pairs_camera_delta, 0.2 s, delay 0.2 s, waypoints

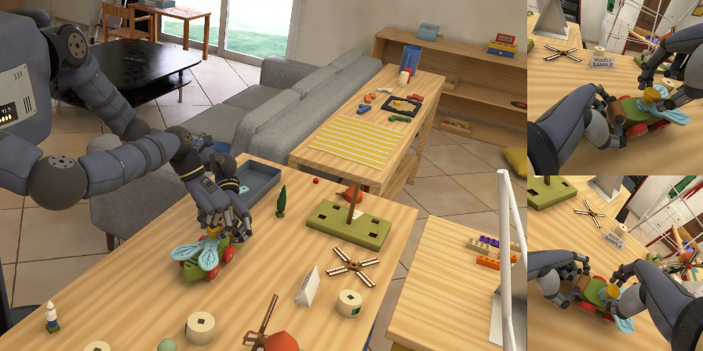R -118 124 1164, -13 86 49, 87 33 -36, 34, tips 15 22 124, 24 72 125, 5 71 125, -10 42 57, -22 41 52. L -101 162 1240, -42 84 -35, -89 -30 35, 27, tips 16 -19 107, 16 -76 108, 6 -45 63, -10 -43 56, -22 -42 51. Camera 781, 11 -87 -49

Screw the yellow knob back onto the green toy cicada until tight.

R: position x=+0 y=+0 z=-1 rotation rx=+6.3 ry=-42.3 rz=-24.1 grip=+3 thumb thumb_x=+0 thumb_y=-2 thumb_z=+0 index index_x=-1 index_y=+0 index_z=+0 middle middle_x=+0 middle_y=+2 middle_z=+0 ring ring_x=+0 ring_y=-1 ring_z=+7 little little_x=+1 little_y=-1 little_z=+5 | L: position x=+0 y=+0 z=+0 rotation rx=+0.3 ry=+0.2 rz=+0.1 grip=-15 thumb thumb_x=+1 thumb_y=-15 thumb_z=-4 index index_x=+3 index_y=+15 index_z=-5 middle middle_x=+0 middle_y=+1 middle_z=+0 ring ring_x=+0 ring_y=+0 ring_z=+0 little little_x=+1 little_y=+0 little_z=+0
